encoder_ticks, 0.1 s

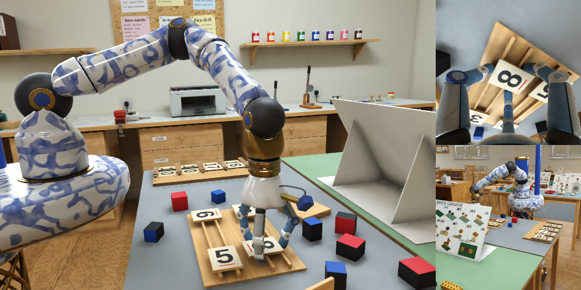R joints 12 66 -58 100 67 57 106, 357 -375 785, 0 1 -100, -91 41 0, 60, tips 0 -37 147, 34 20 147, -33 19 147. Torso joints 521. Base. Camera -24 -777 1118, 56 80 -23, 81 -58 -4
2185,2797,1389,3182,2813,2700,3256,60,0,-37,147,34,20,147,-33,19,147,521,0,0,2048

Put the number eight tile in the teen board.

2185,2797,1389,3182,2813,2700,3256,42,0,-28,144,21,13,143,-20,12,143,521,0,0,2048
